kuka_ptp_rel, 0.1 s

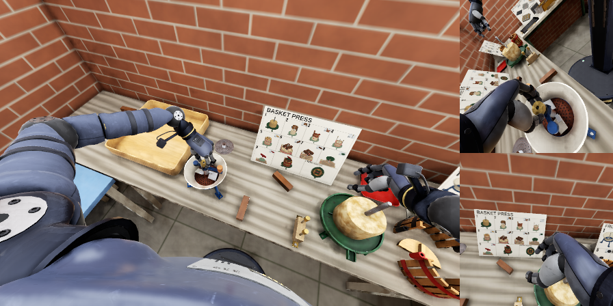R joints 1 79 -20 134 35 -49 94, 450 -269 1100, 18 47 -87, 93 -37 0, 27, tips 15 18 125, 15 76 125, 6 44 74, -10 40 66, -21 39 60. L joints 59 56 -85 89 112 -60 -83, 454 238 954, -1 1 -100, 19 98 1, 22, tips 13 -29 124, 24 -66 125, 6 -66 125, -10 -42 56, -22 -41 51. Torso joints 868. Base. Head 17 55. Camera 119 22 1568, 55 17 -82, 29 -96 0

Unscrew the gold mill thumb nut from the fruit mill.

R: PTP_REL {A1 0.20, A2 -0.19, A3 -0.08, A4 -0.04, A5 0.08, A6 -0.18, A7 -0.18}
R: GRIP(27.2)
L: PTP_REL {A1 -0.60, A2 1.84, A3 -0.58, A4 2.99, A5 -3.78, A6 5.71, A7 9.76}
L: GRIP(7.4)
